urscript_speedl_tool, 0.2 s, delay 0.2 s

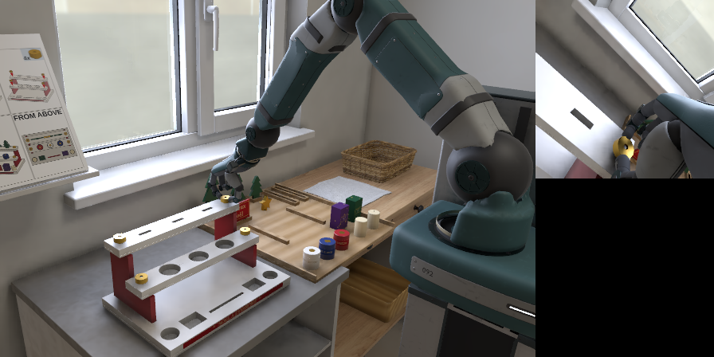R -90 470 1088, 2 100 4, -71 -1 70, 10, tips 13 30 107, 20 64 108, 6 45 63. Base. Camera 1439, 1 35 94, 100 -3 0

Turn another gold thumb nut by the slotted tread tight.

speedl(in_tool([0.003, 0.001, 0.000, 0.03, 0.06, 0.10]), a=5)
rq_move(255)
set_thumb([0.000, 0.000, 0.000])
set_index([0.000, 0.000, 0.000])
set_middle([0.000, 0.000, 0.000])
set_base([0.000, 0.000, 0.00])
